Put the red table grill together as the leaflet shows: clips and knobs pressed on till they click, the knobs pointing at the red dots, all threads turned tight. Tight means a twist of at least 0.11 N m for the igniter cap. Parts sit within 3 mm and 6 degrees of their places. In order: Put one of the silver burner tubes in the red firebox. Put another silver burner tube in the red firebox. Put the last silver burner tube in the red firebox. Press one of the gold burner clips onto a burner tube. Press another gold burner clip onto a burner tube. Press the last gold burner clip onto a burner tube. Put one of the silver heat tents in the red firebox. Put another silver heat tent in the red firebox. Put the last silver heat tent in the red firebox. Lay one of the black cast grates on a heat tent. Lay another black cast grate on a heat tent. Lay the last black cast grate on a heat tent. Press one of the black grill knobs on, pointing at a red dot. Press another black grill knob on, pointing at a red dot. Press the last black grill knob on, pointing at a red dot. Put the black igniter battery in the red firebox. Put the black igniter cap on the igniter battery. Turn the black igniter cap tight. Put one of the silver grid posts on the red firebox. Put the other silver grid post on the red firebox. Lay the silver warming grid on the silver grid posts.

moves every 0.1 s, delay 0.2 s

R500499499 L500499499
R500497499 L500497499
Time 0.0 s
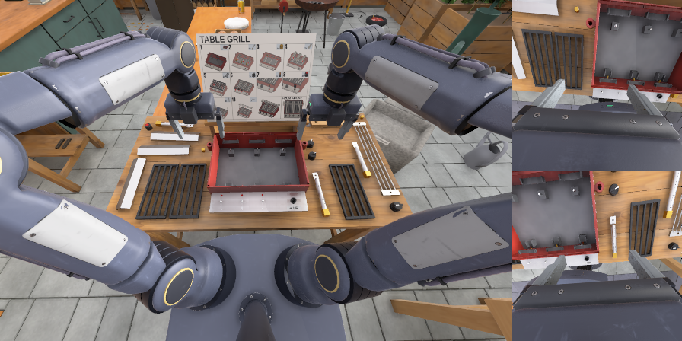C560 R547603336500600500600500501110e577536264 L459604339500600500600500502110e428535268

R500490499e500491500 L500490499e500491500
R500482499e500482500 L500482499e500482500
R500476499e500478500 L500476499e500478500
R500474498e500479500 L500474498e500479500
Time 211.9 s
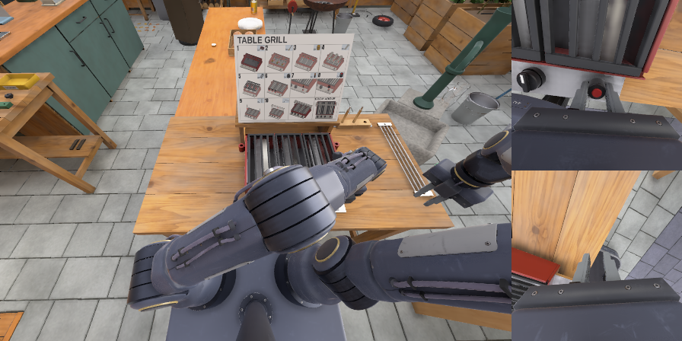C560 R623629298500600500552500414022e574534247 L566654307500600500600500504029e510559266

L498499499500558500500
L498499499500559500500
L498499499500558500500e494501516
L498499499500558501500
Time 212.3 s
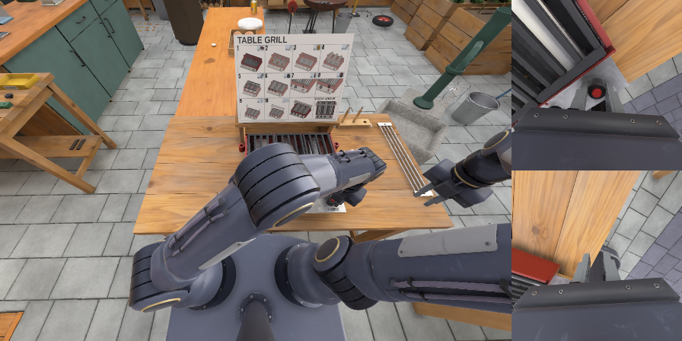C560 R623629298500600500552500414022e574534247 L566654307500600500568500427029e506557273

L498499500500558501500
L498499500500559500500
L498499500500559500500
L498499500500558500500
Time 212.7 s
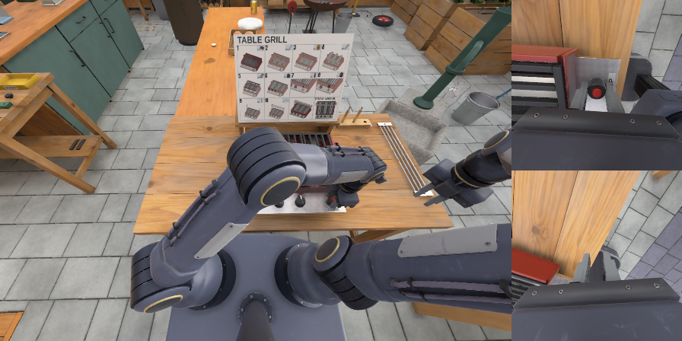C560 R623628298500600500552500414022e574534247 L567654306500600500487500401029e502558280

L498499500500558500500
L498499500500558500500
L498499501500559500500
L498499501500558500500e495506514
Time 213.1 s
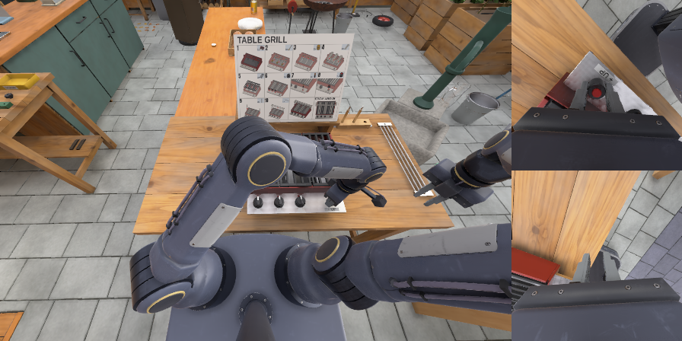C560 R623628298500600500552500414022e574534247 L566654306500600500415500448029e499559289

L499499501500559500500
L499499501501558500500
L499499499500556500504
L498499499500536500500
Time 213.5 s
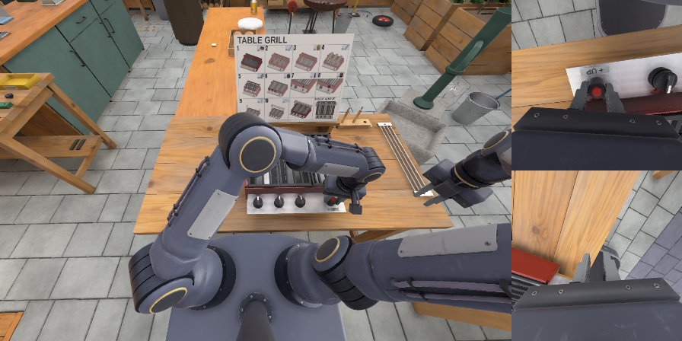C560 R623629298500600500552500414022e574534247 L566654307500600500405500531030e496562295

hold
hold
hold
hold
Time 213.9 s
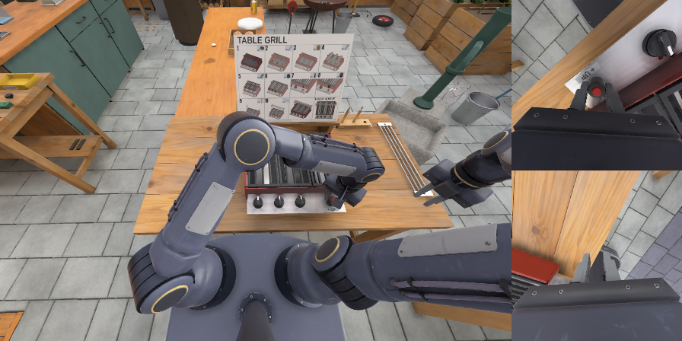C560 R623629298500600500552500414022e574534247 L567654307501600500426501568029e494565299

hold
L498499499500523501500
L498499499500543501500
L498499500500532500500
hold
L498500500
